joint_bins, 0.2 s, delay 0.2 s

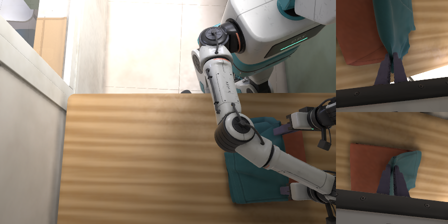R joints 110 23 -112 66 -72 93 63, 558 -203 166, -6 -13 -99, -40 -91 14, 9. L joints 100 6 -89 91 -73 75 61, 375 -121 166, -10 -30 -95, -38 -87 31, 8. Torso joints 303. Base. Camera 381 -561 1193, -23 11 -97, 43 90 0

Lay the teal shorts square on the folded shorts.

121 119 128 119 126 122 129 15 127 130 121 129 123 131 126 14 128 128 128 128
